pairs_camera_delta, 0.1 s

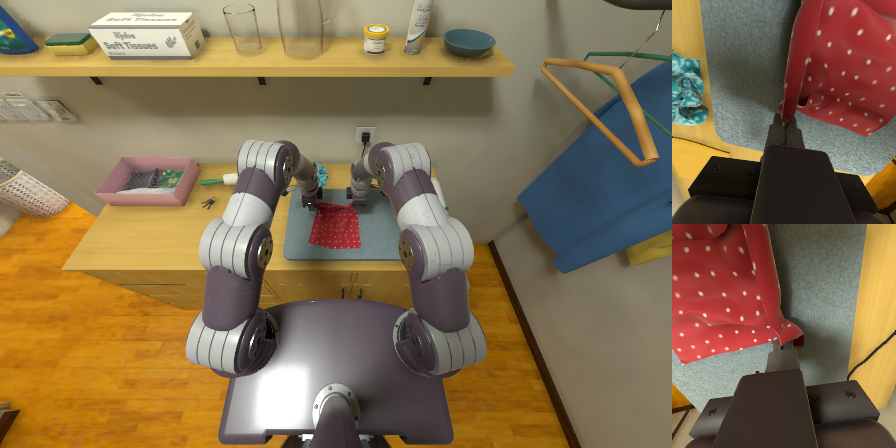R 85 -72 900, 1 43 91, -1 -91 43, 2. L -95 -69 899, 1 43 90, 0 90 -43, 6. Base. Head 0 57. Camera 1678, 0 -54 -84

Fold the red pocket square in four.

R: position x=+0 y=-9 z=+10 rotation rx=+0.9 ry=+0.0 rz=+0.0 grip=+1 | L: position x=-1 y=-10 z=+9 rotation rx=+0.8 ry=+0.0 rz=+0.0 grip=-2 | base forward=+0 left=+0 turn_left=+0.0
